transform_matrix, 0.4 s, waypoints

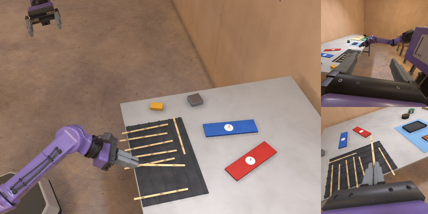R 507 -521 106, 71 -43 -56, -51 -86 0, 6. L 444 57 281, -21 -98 -7, -97 21 -11, 94. Base. Camera 269 -1102 1024, 34 59 -73, 87 -50 0
right matrix: 0.476 -0.513 0.714 0.507 -0.285 -0.858 -0.427 -0.521 0.832 0.000 -0.555 0.106; gripper: 0.006
left matrix: -0.121 -0.971 -0.206 0.444 -0.046 0.213 -0.976 0.057 0.992 -0.109 -0.070 0.281; gripper: 0.094
base: 0.000 0.000 0.000

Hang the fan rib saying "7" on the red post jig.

right matrix: 0.477 -0.513 0.714 0.507 -0.285 -0.859 -0.426 -0.522 0.831 0.000 -0.556 0.106; gripper: 0.000
left matrix: -0.121 -0.971 -0.207 0.445 -0.046 0.213 -0.976 0.057 0.992 -0.108 -0.070 0.280
base: 0.063 -0.003 -0.102
